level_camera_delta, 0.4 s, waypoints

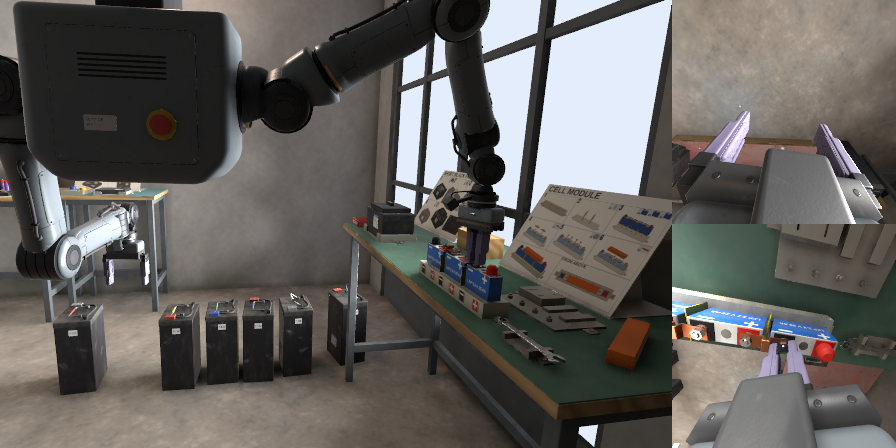R 337 243 911, 0 100 0, 54 0 -84, 13. L -629 424 1188, 0 100 0, 100 0 6, 94. Base. Camera 1175, 1 19 98, 100 -3 0

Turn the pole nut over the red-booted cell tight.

R500500500500500500515 L500500500 B500500500
